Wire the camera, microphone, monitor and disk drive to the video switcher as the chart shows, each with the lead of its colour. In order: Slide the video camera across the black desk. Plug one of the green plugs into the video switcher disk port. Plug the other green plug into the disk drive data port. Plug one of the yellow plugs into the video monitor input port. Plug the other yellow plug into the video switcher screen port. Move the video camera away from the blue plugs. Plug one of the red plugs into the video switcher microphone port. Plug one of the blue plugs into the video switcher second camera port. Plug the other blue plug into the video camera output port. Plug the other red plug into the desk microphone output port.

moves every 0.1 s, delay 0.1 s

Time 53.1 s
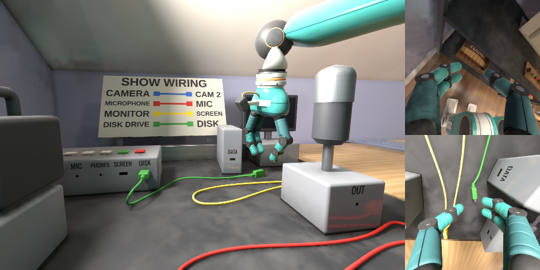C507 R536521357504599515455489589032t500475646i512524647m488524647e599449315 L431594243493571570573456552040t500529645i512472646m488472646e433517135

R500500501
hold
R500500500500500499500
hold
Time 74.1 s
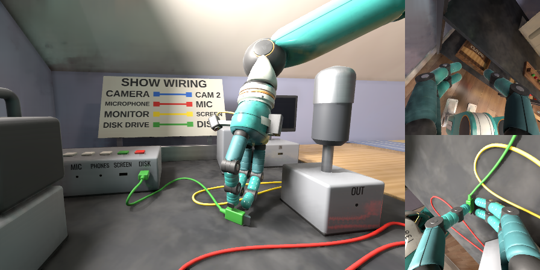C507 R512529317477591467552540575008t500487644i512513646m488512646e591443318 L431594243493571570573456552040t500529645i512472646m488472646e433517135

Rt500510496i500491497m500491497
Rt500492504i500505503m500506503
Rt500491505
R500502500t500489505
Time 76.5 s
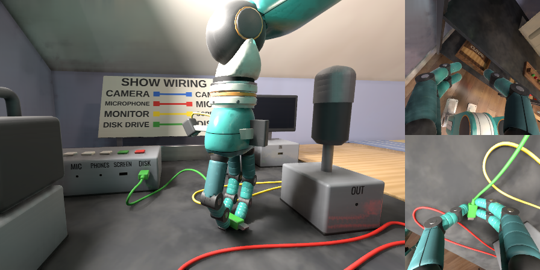C507 R509532311500600500557500582011t500485645i512513646m488513646e571433322 L431594243493571570573456552040t500529645i512472646m488472646e433517135

hold
Rt500521490
hold
hold
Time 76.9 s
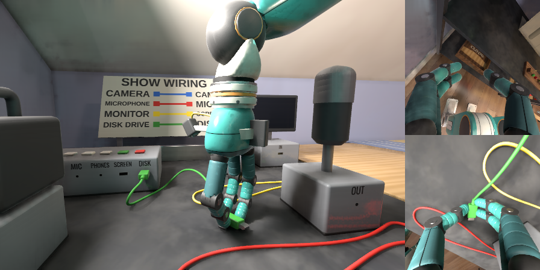C507 R509532311500600500557500582009t500486644i512512645m488513646e571433322 L431594243493571570573456552040t500529645i512472646m488472646e433517135

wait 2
R500495500
R500490500
R500485500
R500483501501498500500
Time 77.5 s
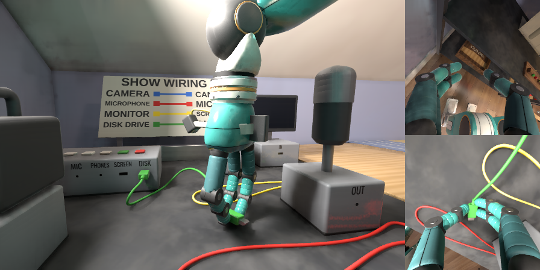C507 R509530311499600500558500582009t500486644i512512645m488513646e572432321 L431594243493571570573456552040t500529645i512472646m488472646e433517135

R501486506503488500500
R503491511505477499500
R504493514507472499500
R504494514507471499500e508497496
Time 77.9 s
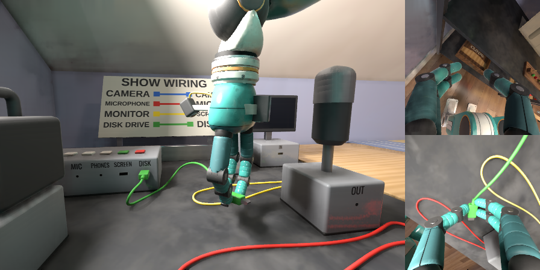C507 R510525314499600504542497590009t500486644i512512645m488513646e575431319 L431594243493571570573456552040t500529645i512472646m488472646e433517135

R503494514507471499500e509498496
R503495515507471499500e510499496
R505497515506471498500e511501496
R505497515506471498500
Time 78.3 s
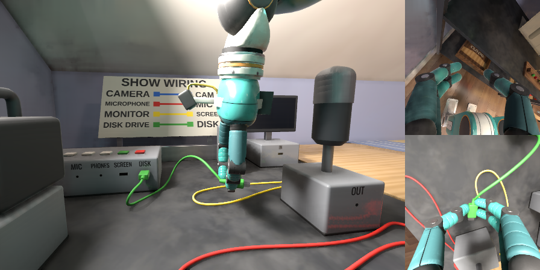C507 R511522320496599513501487599009t500486644i512512645m488513646e579430318 L431594243493571570573456552040t500529645i512472646m488472646e433517135

R505497514507472498500
R505498514507472498500
R505499515506472497500
R505499515505472497500e511501495
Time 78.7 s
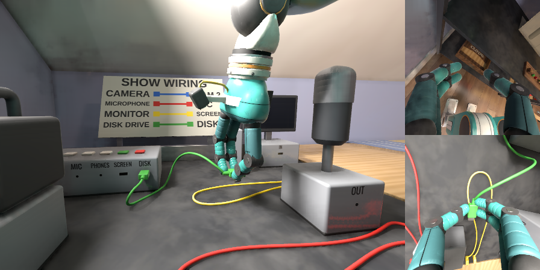C507 R513521327492598520460479589009t500486644i512512645m488513646e585432316 L431594243493571570573456552040t500529645i512472646m488472646e433517135

R505499515504471497500
R505499515503471497500
R505500515502471497500t500522489i500484493m500482492
R505501516501471497500t500520490i500485494m500483493
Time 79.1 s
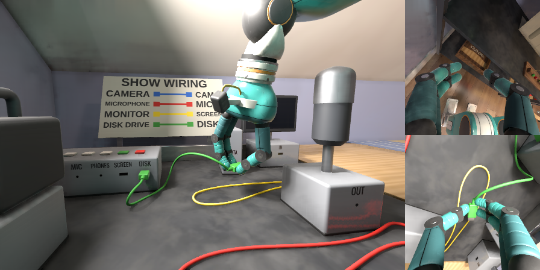C507 R515521333487597521426477563009t500487644i512512645m488513646e590433314 L431594243493571570573456552040t500529645i512472646m488472646e433517135

R505501517500470498500
R505502516499470498500
R505503516498470499500t500522489i500483493m500481492e503504500
R504504516498470499500t500524487i500481491m500479491
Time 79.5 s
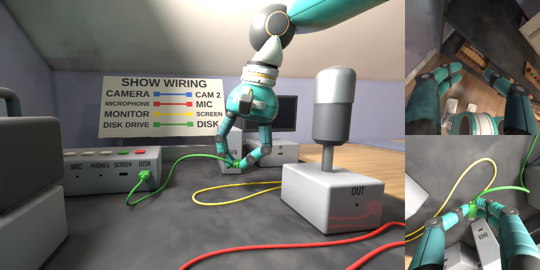C507 R517522340482597513406479526009t500487644i512512646m488513646e594436313 L431594243493571570573456552040t500529645i512472646m488472646e433517135

R504504515498472499500t500522489i500483492m500481492
R504504513498476499500t500521490i500484493
R502503509498483500500t500520490i500485493m500483493
R501502505499490500500
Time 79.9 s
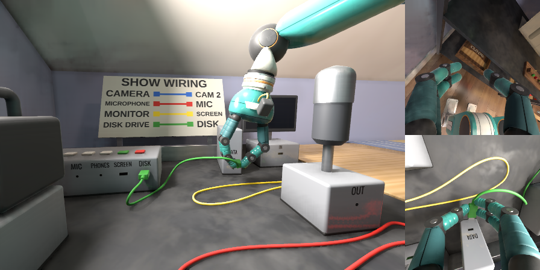C507 R518523346480598501403480488009t500487644i512511646m488513646e593439315 L431594243493571570573456552040t500529645i512472646m488472646e433517135

R501501503500495500500
hold
R500500500
hold
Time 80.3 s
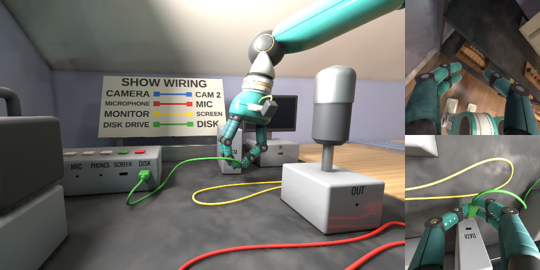C507 R519524347479598498404479479009t500486644i512511646m488513646e592440316 L431594243493571570573456552040t500529645i512472646m488472646e433517135

hold
R500501504500499500500
R501502509501497499500
R501503512501497499500
R501503511501498500500
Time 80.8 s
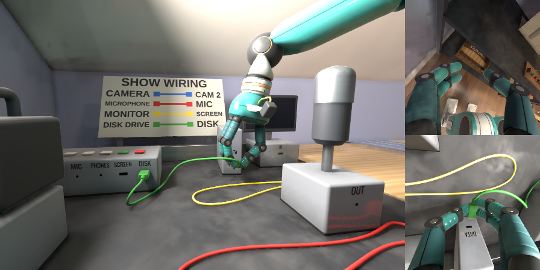C507 R519524350480598499405480476009t500486644i512511646m488513646e592440316 L431594243493571570573456552040t500529645i512472646m488472646e433517135

R501502509
R500500509500499500500
R499499517e490499505
R499500523
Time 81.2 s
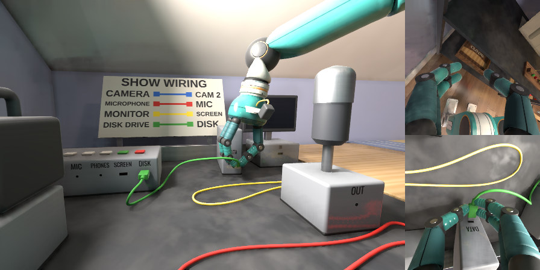C507 R519525354480598498405480474009t500486644i512511646m488513646e590441318 L431594243493571570573456552040t500529645i512472646m488472646e433517135

R499500518t500522489i500483493m500481492
Rt500525486i500481491m500479490
R500499509502501500500t500527484i500478489m500476489
Rt500528483i500476488m500475488
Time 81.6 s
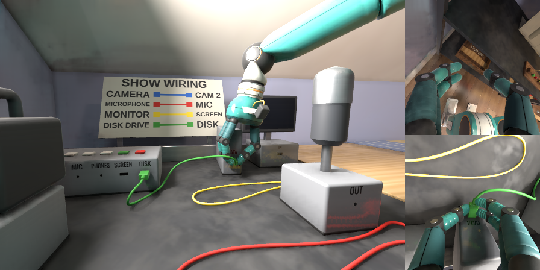C507 R519525358480598497405480474008t500487644i512513646m488513646e587442320 L431594243493571570573456552040t500529645i512472646m488472646e433517136

hold
R499499508
R500499503
R500498499
R500498499
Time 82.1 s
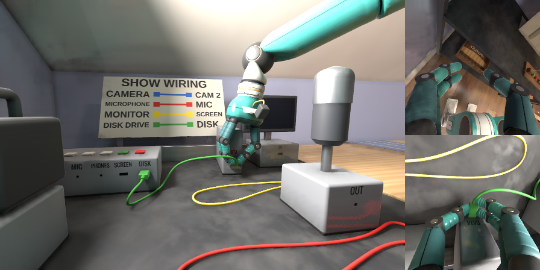C507 R519525358481598498405481474008t500487644i512512646m488513646e587441319 L431594243493571570573456552040t500529645i512472646m488472646e433517136

hold
hold
Rt500526485i500479490m500477489
Rt500515493i500488495m500487494
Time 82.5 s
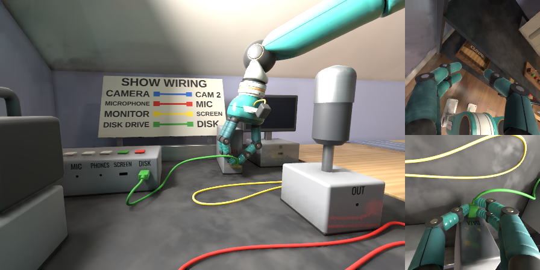C507 R519525357480598498405481475008t500487644i512512646m488513646e588441319 L431594243493571570573456552040t500529645i512472646m488472646e433517135

Rt500498500i500502500m500501499
Rt500493501i500507501m500506500
Rt500493501i500508501m500506500
Rt500493502i500508501m500506501
Rt500497501i500503501m500502501
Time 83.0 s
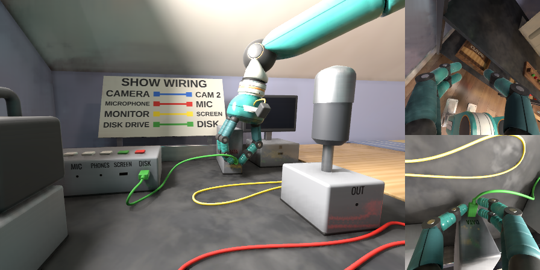C507 R519524357480598499405481474020t500481645i512518646m488518646e588441319 L431594243493571570573456552040t500529645i512472646m488472646e433517135

Rt500500501
R501496498t500501500i500499500
R503488496
R504479493t500496500i500503500m500504500
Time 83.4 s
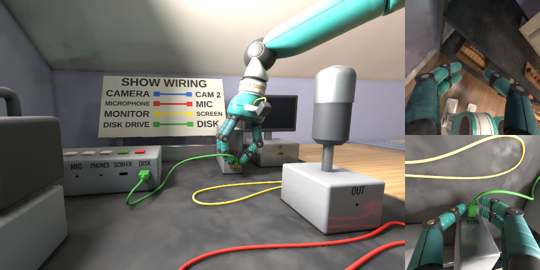C507 R519523357480598499405481474023t500479646i512520647m488520647e589441318 L431594243493571570573456552040t500529645i512472646m488472646e433517135

R505475490i500504500
R505476490t500494500i500506500m500506500
R505481493
R503488496e504494495
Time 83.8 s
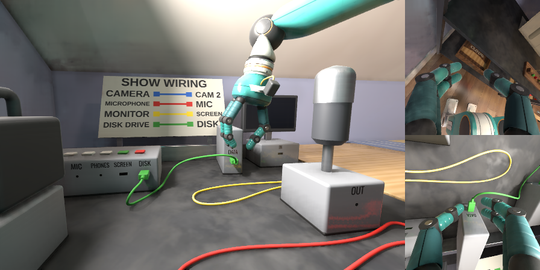C507 R521513353480598499405481474032t500474646i512524647m488524647e593438315 L431594243493571570573456552040t500529645i512472646m488472646e433517135

R501495498
hold
hold
R505501498502505500500
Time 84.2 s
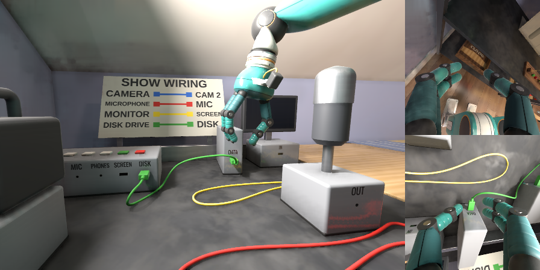C507 R522511353480598499405481474036t500473646i512526647m488526647e594437313 L431594243493571570573456552040t500529645i512472646m488472646e433517135

R511502496506512500500t500501500i500499500m500499500
R519503495510519500500
R523503495511524500500t500502499m500498499
R525504496511527499500t500505499i500496499m500496499
